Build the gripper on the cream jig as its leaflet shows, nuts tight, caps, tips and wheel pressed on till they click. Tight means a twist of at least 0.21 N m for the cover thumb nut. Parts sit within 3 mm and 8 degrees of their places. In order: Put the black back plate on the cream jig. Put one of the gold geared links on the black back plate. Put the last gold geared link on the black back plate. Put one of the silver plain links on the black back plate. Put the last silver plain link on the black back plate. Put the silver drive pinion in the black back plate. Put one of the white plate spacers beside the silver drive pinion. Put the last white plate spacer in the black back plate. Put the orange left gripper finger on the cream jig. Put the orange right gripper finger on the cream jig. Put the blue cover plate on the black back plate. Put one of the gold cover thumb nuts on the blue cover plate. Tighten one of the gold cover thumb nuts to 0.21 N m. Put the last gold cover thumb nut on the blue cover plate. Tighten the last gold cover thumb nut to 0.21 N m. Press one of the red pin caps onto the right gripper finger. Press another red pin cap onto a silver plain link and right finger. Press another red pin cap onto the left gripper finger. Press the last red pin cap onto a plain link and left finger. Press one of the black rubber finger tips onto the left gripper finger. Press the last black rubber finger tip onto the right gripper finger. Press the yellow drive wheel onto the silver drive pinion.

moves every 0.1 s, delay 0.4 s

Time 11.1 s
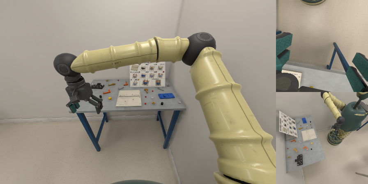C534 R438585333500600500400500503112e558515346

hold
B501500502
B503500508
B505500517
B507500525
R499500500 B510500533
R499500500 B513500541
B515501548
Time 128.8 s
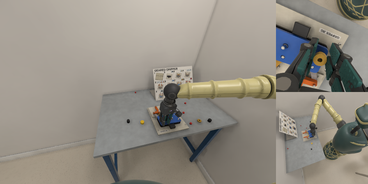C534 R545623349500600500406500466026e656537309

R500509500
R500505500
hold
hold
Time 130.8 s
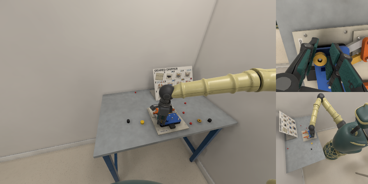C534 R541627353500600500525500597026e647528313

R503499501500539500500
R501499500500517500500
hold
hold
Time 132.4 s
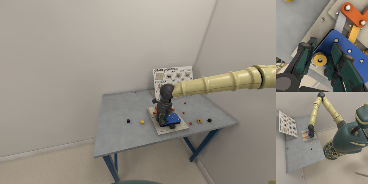C534 R542627355500600500576500565032e646524312

R500500493500447500500
R501500494500448500500
R502500495500449500500
R503500496500450500500
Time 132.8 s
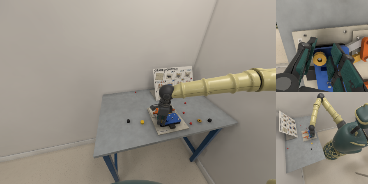C534 R541627352500600500505500600032e647528313

R504500496500450499500e508512498
R505500496500449499500
R505500497500449500500
R505500499500450500500
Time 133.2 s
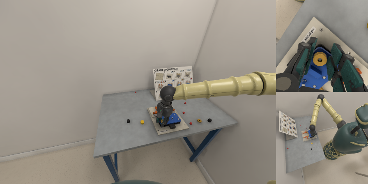C534 R542627350500600500433499574032e650532312

R505500501500451499500
R504500503500464499500
R501500501500485500500
R500500499500497500500
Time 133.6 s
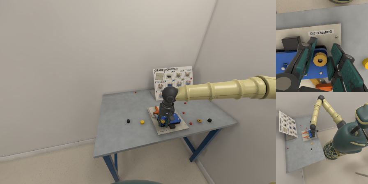C534 R544627348500600500400500507033e654537311

hold
R499500500500500500468
hold
hold
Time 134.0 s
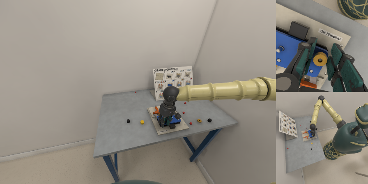C534 R545627349500600500406500466032e655539310

hold
R500499500500501500500
R498499500500516500500e499500501
R496499499500536500500
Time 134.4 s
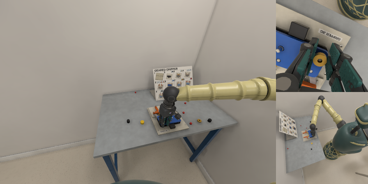C534 R545627349500600500406500466026e655539310

R494500500500547500500
R494500501500550500500
R494499502500551500500e494493504
R495499503500551501500
R496499504500551501500
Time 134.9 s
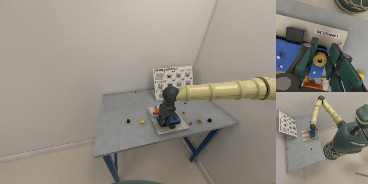C534 R544627349500600500400500491026e655538310

R497499505500551500500
R498499505500551500500
R499499506500552500500e494491502
R500500506500553500500e494493502
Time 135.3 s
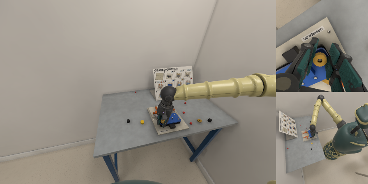C534 R542627349500600500422500563026e651534312

R501500506500553500500e495489499
R502500505500553499500e495489499
R503500505500553499500
R504499504500553500500
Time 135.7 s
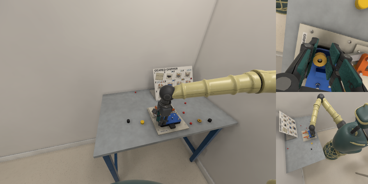C534 R541627352500600500489500599026e648530313

R505499503500553500500
R504499502500545500500
R502499501500524499500
hold
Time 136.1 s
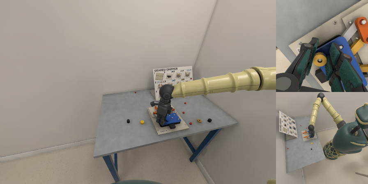C534 R542627354500600500564500577026e646526313

hold
R499499500500500500510
R500499500500500500506
hold
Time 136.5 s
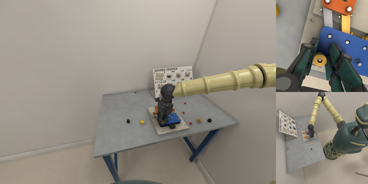C534 R543627356500600500597500526026e645521311

hold
R499500499500499500500
R497500499500482500500e502507502
R495500498500460500500
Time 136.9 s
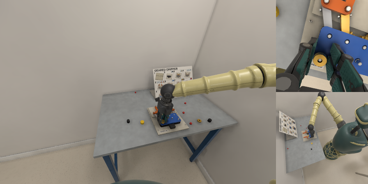C534 R543627356500600500597500526032e645521311

R495500497500449500500
R496500496500448500500
R497500495500447500500
R498500494501447500500e506512501
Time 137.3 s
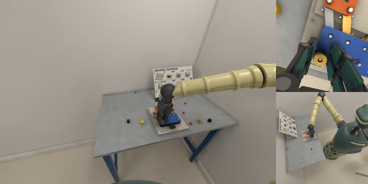C534 R543627355500600500593500536032e645522312

R498500493501447500500e506513501
R499500493500447499500e506511501
R501500494500448499500
R502500495500449500500
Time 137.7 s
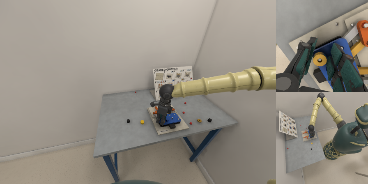C534 R541627354500600500540500592032e647526313

R503500495500449500500
R504500496500449500500
R504500497500450499500e508511497
R505500497500450499500e508512497
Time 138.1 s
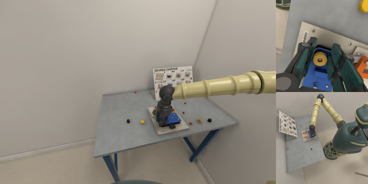C534 R541627351500600500462500593032e649531313

R505500498500450500500e507510496
R505499500500450500500e507508496
R504500503500459500500e504507498
R502501502500479499500e502504500
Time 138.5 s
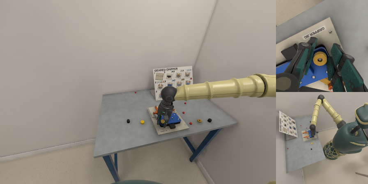C534 R543627349500600501408500540032e653535311

R500500500500494500500
R499499499500499500500
hold
R500500500500500500468
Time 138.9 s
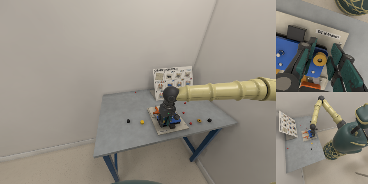C534 R545627349500600500404500471032e656539310

hold
hold
hold
R498499500500510500500
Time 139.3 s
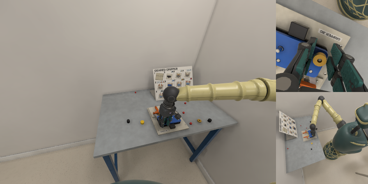C534 R545627349500600500406500466032e656540310

R496500500500530500500
R494500500500545500500
R494500501500550500500
R494500502500551500500
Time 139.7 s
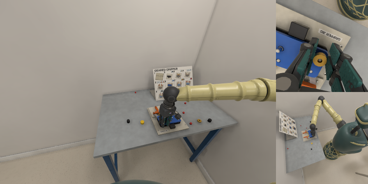C534 R545627349500600500406500466026e656540310

R495499503500551500500e493493504
R496499504500551501500
R496499505500551501500
R497499505501550500500
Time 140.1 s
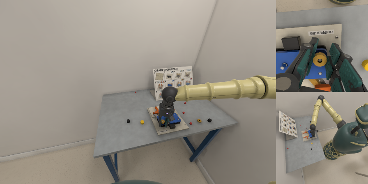C534 R543627349500600500403500523026e653536311

R498500506501551500500
R499499506500553500500e495492501
R501499506500553500500e496493500
R502499506500553500500e495490499
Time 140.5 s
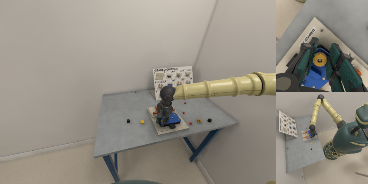C534 R541627350500600499447500585026e650532313

R503499505500553499500e496488498
R504499505500553499500e496489498
R505499504500553500500
R505499503500549500500
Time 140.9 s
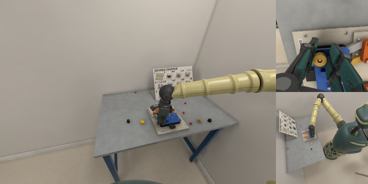C534 R541627353499600500523500597026e648529313

R503499501500531499500
R501499500500511499500
hold
hold
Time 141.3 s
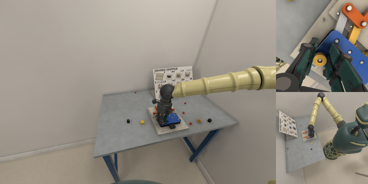C534 R543627355499600500586501551026e646524312

hold
R499499500500500500510
R499499500500500500506
hold
hold
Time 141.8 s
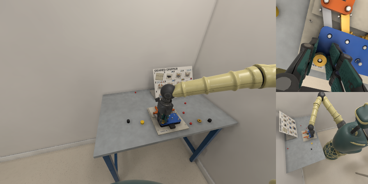C534 R543627355500600500597500526026e645522311

R500500500500496500500
R498500498500478500500
R495500497500458500500
R495500496500449499500e503513505
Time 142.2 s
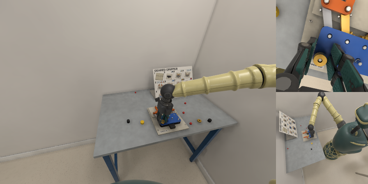C534 R543627356500600500597500525032e645522312

R496500496500447499500
R497500495500447500500
R497500494500447500500
R498500493500447500500
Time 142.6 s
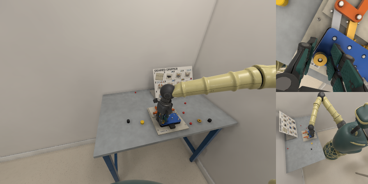C534 R542627355500600500583500556032e646524312

R500499494500447500500
R502500494500448500500e508512498
R502500494500449500500e509513498
R503500496500449500500e508511497
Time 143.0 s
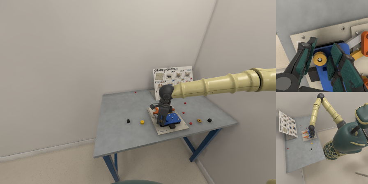C534 R541627353500600500518500598032e647528314

R504500496500449500500e507509496
R504500496500450500500e507509496
R505500497500450499500e507509497
R506500499500450499500e506509497
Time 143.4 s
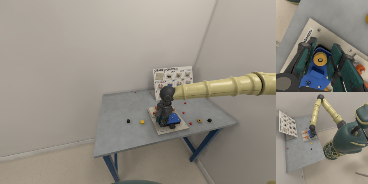C534 R541627350500600500442500582032e650533313

R505500500500450500500e507509496
R504500503500462500500e505507497
R502500501500483500500
hold
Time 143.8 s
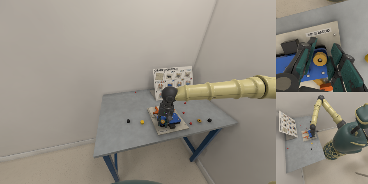C534 R544627349500600500402500518032e654537311

hold
R499500500500500500468
hold
hold
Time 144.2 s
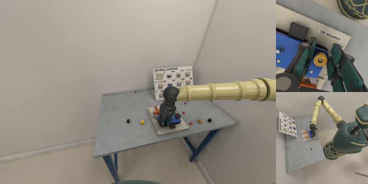C534 R545627349500600500406500466032e656540309

hold
hold
R498500500500514500500
R496500500500534500500
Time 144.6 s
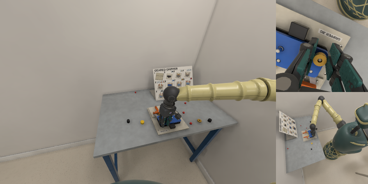C534 R545627349500600500406500466027e656540310

R494500500500547500500
R494500501500551500500
R495500503500551500500e493493505
R495500504500550500500e494494505
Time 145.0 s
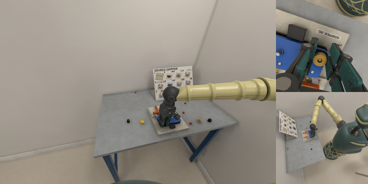C534 R545627349500600500402500481027e656539310

R496500504500550500500
R497500505500551500500
R498500506500551500500
R499500506500552500500
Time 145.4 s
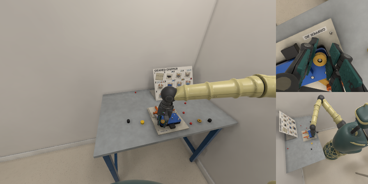C534 R542627349500600500416500553027e653535312

R500500506500553500500e496492500
R502500506500553500500e496492499
R503500506500553500500e496491499
R504500505500553500500e496491498
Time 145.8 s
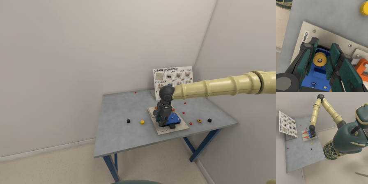C534 R541627351500600500476500597027e649531313

R504500504500553500500e496490497
R505500503500554500500e497490496
R505500502500547500500
R503500501500526500500
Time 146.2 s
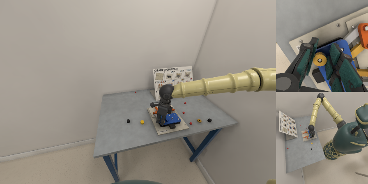C534 R541627354500600500554500584027e647527313

R501500500499508500500
hold
R500500499500500500500
hold
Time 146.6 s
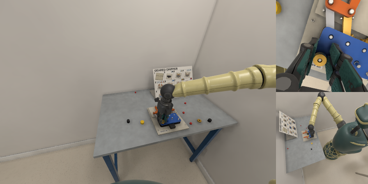C534 R543627356500600501596500528027e646523312

hold
R499500500500500500510
R499500500500500500505
hold
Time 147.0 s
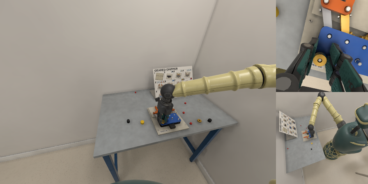C534 R543627356500600500597500526027e646522311

hold
R499500499500493500500
R497499498500473500500
R495499497500455500500
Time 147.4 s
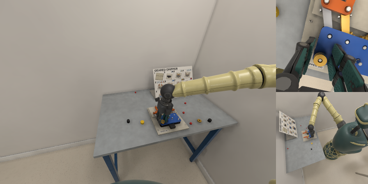C534 R543627356500600500597500525033e645522312

R495500496500448499500
R496500496500447499500e504513504
R497500495500447500500
R498500494500447500500
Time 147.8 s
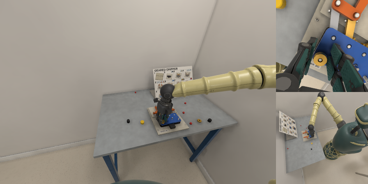C534 R542627355500600500586500551032e646523312

R499500493500447500500
R500500493500447500500
R502500494500448500500
R503500495500450500500e508512498
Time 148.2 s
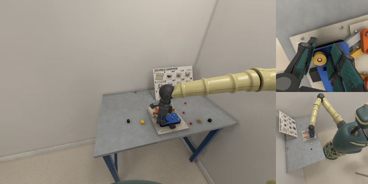C534 R541627353500600500523500597032e647528313

R503500496500450500500e508512498
R503500496500449499500e507510498
R504500497500449499500
R505500498500450500500
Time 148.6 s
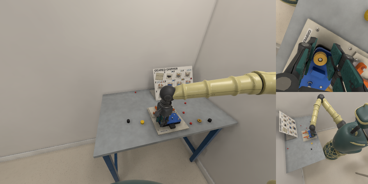C534 R542627350500600500447500585032e650531313

R506500499500450500500
R506500500500451500500
R504500501500466499500
hold
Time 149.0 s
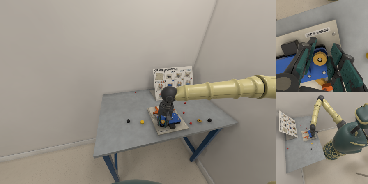C534 R543627349500600500403500524032e653536312

R499500500500498500500
hold
R500500500500500500468
hold
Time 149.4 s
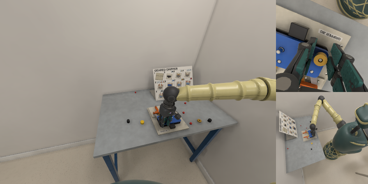C534 R545627349500600500406500466032e655539310

R499499500
hold
R499499500500502500500e502502500
R498499500500518500500e499499501
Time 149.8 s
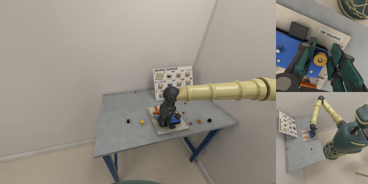C534 R545627349500600500406500466028e655539310

R495499499500537500500
R494499500500548500500
R494499501500551500500e494493504
R494499502500551500500e494494504
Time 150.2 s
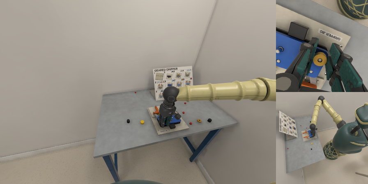C534 R545627349500600500405500470027e656539310

R495499503500550500500e493492504
R496499504500550500500
R496499505500551500500
R497499506500551500500
